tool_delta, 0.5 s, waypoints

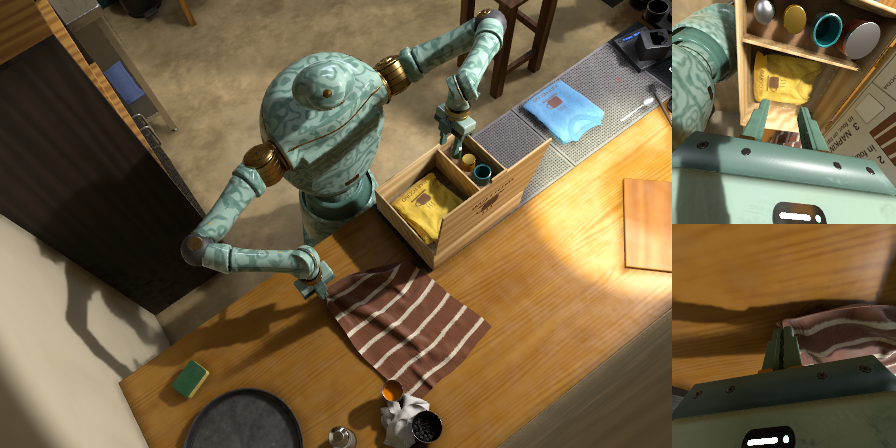R -280 1602 553, 10 99 -11, 80 -1 60, 3. L 122 1381 904, -14 97 -19, 59 -7 -80, 40. Base. Camera 1650, -13 89 44, 99 15 0

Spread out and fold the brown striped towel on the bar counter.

R502499500500501500499 L500500500 B500500500
